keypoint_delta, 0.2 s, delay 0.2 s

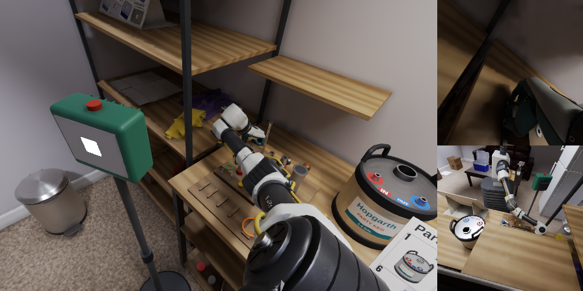R 185 603 693, 9 99 -7, 87 -5 50, 7, tips 17 31 106, 18 63 107, 6 44 74, -10 40 66, -22 39 59. Base. Head -56 38. Camera 609, 5 65 75, 100 -7 0

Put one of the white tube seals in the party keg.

R500501500505499503494500497t500504500i500495500m500500500r500500500l501500500 B500500500
